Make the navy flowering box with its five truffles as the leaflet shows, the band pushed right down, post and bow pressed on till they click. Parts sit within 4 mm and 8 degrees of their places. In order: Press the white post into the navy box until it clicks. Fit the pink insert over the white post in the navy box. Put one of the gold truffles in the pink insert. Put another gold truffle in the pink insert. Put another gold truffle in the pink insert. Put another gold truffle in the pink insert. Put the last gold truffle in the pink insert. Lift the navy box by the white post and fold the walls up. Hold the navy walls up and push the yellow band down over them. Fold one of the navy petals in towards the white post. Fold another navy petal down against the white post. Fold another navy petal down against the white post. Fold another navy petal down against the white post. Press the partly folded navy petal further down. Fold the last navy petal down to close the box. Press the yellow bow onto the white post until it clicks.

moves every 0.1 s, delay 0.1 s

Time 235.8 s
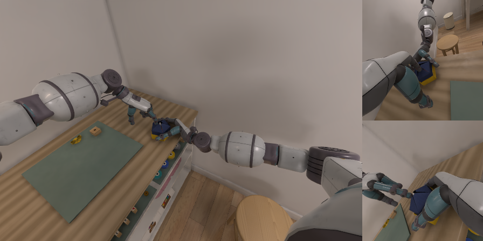C544 R471654392402518498499505600114t521492653i530627654m506624654e619613312 L453639393500600501400500498069t521503653i521381655m509446593e386565294 E476544

L500512500
L500507500i500501500
hold
L500499500
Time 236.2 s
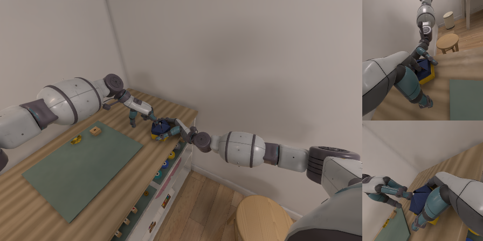C544 R471654392402518498499505600114t521491653i530627654m506624654e619613312 L453644393500600501400500498069t521503653i521381654m509446593e387568294 E476544

L500492500
L498482500t500497500i500504500
L496471500t500493500i500508500e494481500
L496468500t500490500i500510500
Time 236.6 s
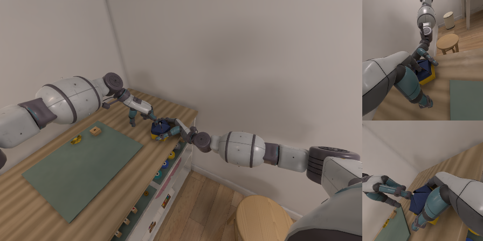C544 R471654392402518498499505600114t521491653i530627654m506624654e619613312 L453641393500600501400500498068t521502653i521382654m509446593e386566294 E476544

L496473500t500489500i500511500
L497485499499500500500t500489500i500511500
Lt500489500i500511500
L500498501t500490500i500511500
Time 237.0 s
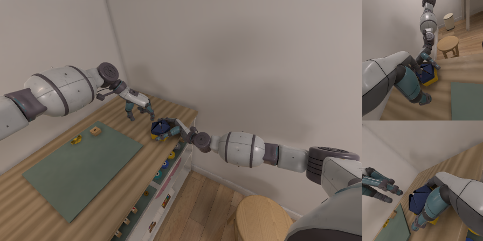C544 R471654393402518498499505600114t521492653i530627654m506624654e618613312 L452632393499600501400500498051t521491653i521394654m509446593e384560294 E476544

Lt500490500i501511500
Lt500491500i501511500
Lt500491500i501511500
Lt500491500i500504500
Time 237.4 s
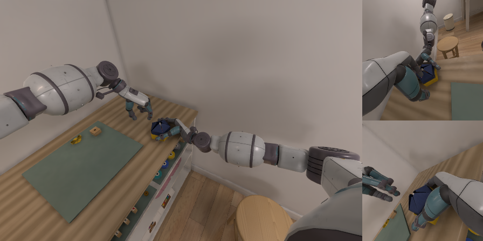C544 R471654392402518498499505600114t521492653i530627654m506624654e619613312 L452631393499600500400499498032t521479653i522408654m509446593e384560294 E476544

Lt500496500i500504500
Li500503500m500500499
Li500501500m499500500
Rt500504501 Lt500496500i500502500m500500501
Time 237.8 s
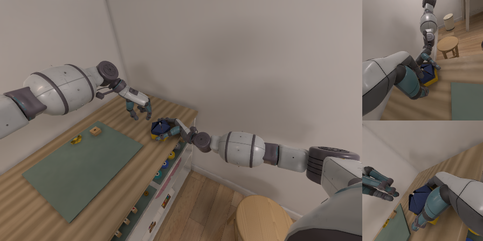C544 R471654393402518498499505600114t521492653i530627654m506624654e619613312 L452631393499600500400499498020t521470653i523415655m509446593e384560294 E476544

Rt500502501i500498501 L496500499500496500500t500497500i500502500m500500501
Rt500499500i500501500 L490501498500492500500t500499500i500499500
Rm500501500 L479502496500483500500t500498500i500501500
L468503495500473500500t500496499i500503499m500500499e465491472
